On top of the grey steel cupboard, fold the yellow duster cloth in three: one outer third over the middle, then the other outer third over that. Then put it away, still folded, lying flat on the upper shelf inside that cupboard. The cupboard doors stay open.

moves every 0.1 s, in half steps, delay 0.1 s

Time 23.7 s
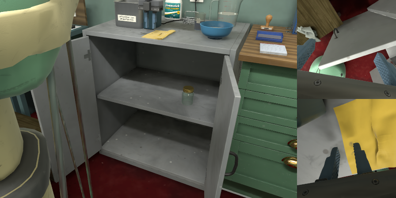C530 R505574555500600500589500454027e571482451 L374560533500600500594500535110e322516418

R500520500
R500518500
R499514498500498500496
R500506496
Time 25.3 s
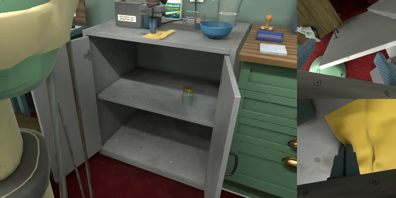C530 R509579554500600500589500455002e572483451 L374560533500600500594500535110e322516418

R504476494505500511500
R508464494509500516500
R513460490512500523500
R514464487515500528500
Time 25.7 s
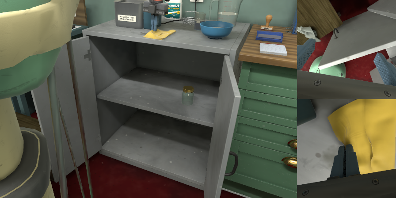C530 R511574553489599506588513455002e579479445 L374560534500600500594500535110e322516418

R515470489517500532500
R515478489516502535500
R515484489516502536500
R514488492517502534500
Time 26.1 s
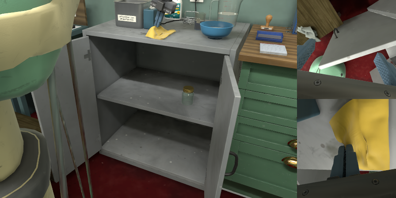C530 R513569551468594516583535457002e586476437 L374560533500600500594500535110e322516418

R512490492519502533500
R513494490519502533500
R512496488517502534500
R515498489517504534500
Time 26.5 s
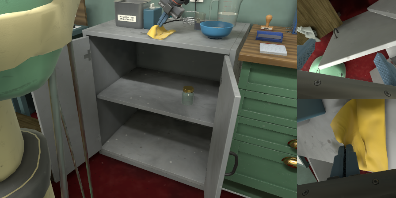C530 R516568550448580528571559462002e593473429 L374560534500600500594500535110e322516418

R518502487518504531500
R526508484516504526500
R531514482512506523500e502532479
R528514483511506519500
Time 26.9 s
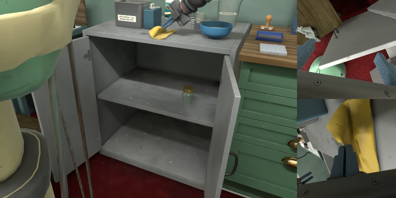C530 R522571547433563539554578468002e598475420 L374560533500600500594500535110e322516418

R520510487509504516500
R509506491e491546489
R503498497503500503510e489534500
R498496496501500502507
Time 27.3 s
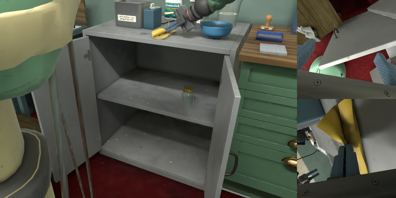C530 R525573546429556543548583471002e599479416 L374560533500600500594500535110e322516418

R498494496500500500500
hold
hold
hold
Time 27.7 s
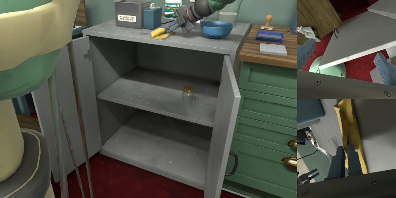C530 R525573546429556543548583471007e599479416 L374560533500600500594500535110e322516418

hold
hold
hold
hold
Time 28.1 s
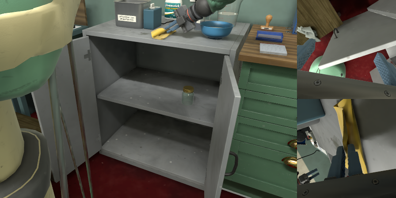C530 R525573546429556543548583471007e599479416 L375560533500600500594500535110e322516418

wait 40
R499496498500500500507
hold
hold
R500496496
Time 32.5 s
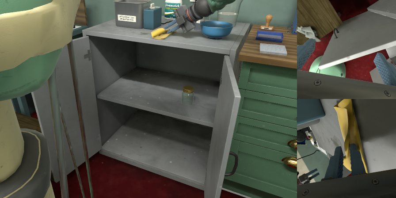C530 R525573546429556543548583471014e599479416 L374560533500600500594500535110e322516418

R500494496
R506490493498500495500
R510484489495500489500
R515478485490500483500
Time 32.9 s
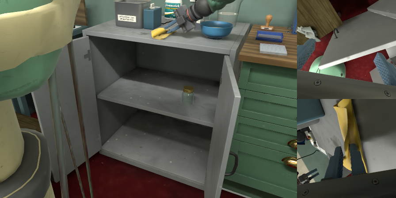C530 R526572545430559542550581470014e600475417 L374560533500600500594500535110e322516418

R513476481487498475495
R500478480485494472500
R482486480485492472492
R469494481486490473500
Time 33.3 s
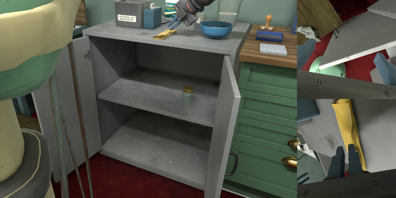C530 R527569542439571535562570465009e601467418 L374560533500600500594500535110e322516418

R466496482486490473495
R469498485488492477500
R479496487491494484500
R487496491496496491500
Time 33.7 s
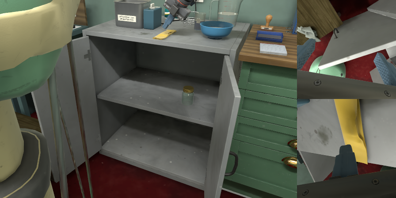C530 R521569539452584524576554463000e599467422 L375561534500600500594500535110e322516418

hold
R498496496500500500500
hold
R499498498
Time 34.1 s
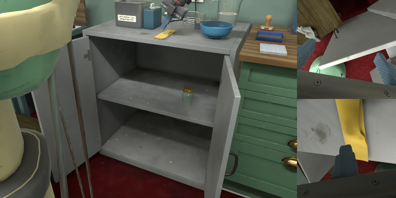C530 R520569538455587522578550463000e598467423 L374560533500600500594500535110e322516418

R496510500
R492520501
R492528501
R494528501
